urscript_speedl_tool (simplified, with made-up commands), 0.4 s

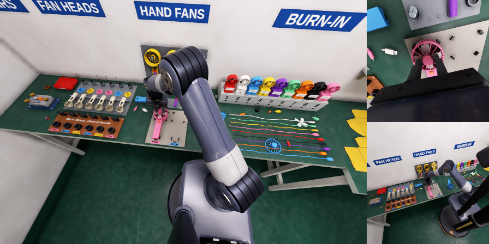R -142 678 465, 0 100 -1, 100 0 -3, 34. Base. Camera 743, 0 87 49, 100 0 0

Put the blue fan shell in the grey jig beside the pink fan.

speedl(in_tool([-0.009, 0.054, -0.040, 0.00, 0.00, 0.07]), a=5)
rq_move(176)
set_base([0.000, 0.000, 0.000])
